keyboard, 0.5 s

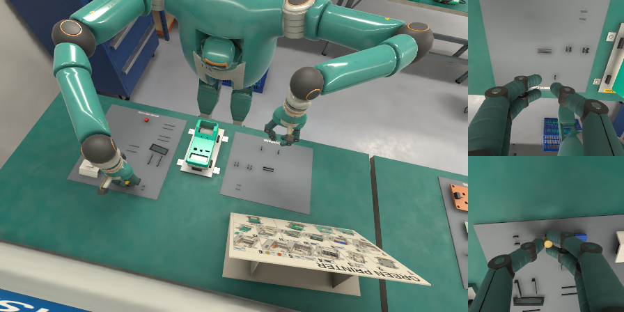R -301 734 265, -5 100 1, -98 -5 21, 1, tips 0 -11 146, 12 9 147, -12 7 147. L 188 593 373, 0 100 0, -98 0 20, 12, tips 0 15 146, 12 -14 147, -12 -14 147. Base. Camera 761, 7 89 46, 100 -8 0

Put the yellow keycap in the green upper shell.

R> r16 x1
